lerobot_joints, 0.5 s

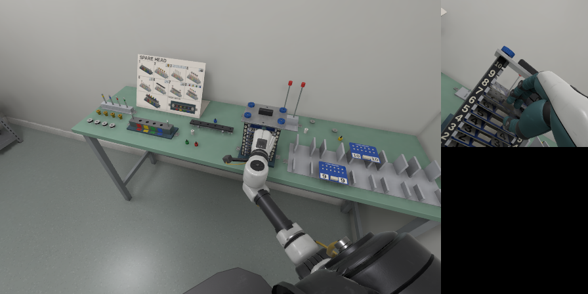R joints 2 20 86 -66 -44 89, 514 -461 154, 52 -53 -67, 47 -47 74, 20, tips 15 29 125, 24 64 126, 6 64 125, -10 40 66, -21 39 59. Torso joints 413. Base. Head -28 45. Camera 66 -42 713, 62 -33 -71, -47 -88 0
{"j1.pos": 1.6, "j2.pos": 20.0, "j3.pos": 85.7, "j4.pos": -65.8, "j5.pos": -43.5, "j6.pos": 88.7, "grip.pos": 21, "thumb_x.pos": 15.2, "thumb_y.pos": 29.0, "thumb_z.pos": 124.5, "index_x.pos": 24.0, "index_y.pos": 64.4, "index_z.pos": 125.5, "middle_x.pos": 6.4, "middle_y.pos": 64.3, "middle_z.pos": 125.3, "ring_x.pos": -9.7, "ring_y.pos": 39.9, "ring_z.pos": 65.9, "little_x.pos": -21.1, "little_y.pos": 38.9, "little_z.pos": 59.4, "t1.pos": 412.6, "forward.pos": 0.0, "left.pos": 0.0, "turn_left.pos": 0.0, "pan.pos": -27.9, "tilt.pos": 45.1}

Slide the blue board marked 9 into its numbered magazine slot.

{"j1.pos": -0.3, "j2.pos": 18.8, "j3.pos": 89.0, "j4.pos": -65.2, "j5.pos": -44.8, "j6.pos": 86.6, "grip.pos": 29, "thumb_x.pos": 15.2, "thumb_y.pos": 25.0, "thumb_z.pos": 124.5, "index_x.pos": 24.0, "index_y.pos": 68.4, "index_z.pos": 125.5, "middle_x.pos": 6.4, "middle_y.pos": 68.3, "middle_z.pos": 125.3, "ring_x.pos": -9.7, "ring_y.pos": 39.8, "ring_z.pos": 65.9, "little_x.pos": -20.9, "little_y.pos": 38.9, "little_z.pos": 59.3, "t1.pos": 412.6, "forward.pos": 0.0, "left.pos": 0.0, "turn_left.pos": 0.0, "pan.pos": -27.9, "tilt.pos": 45.1}
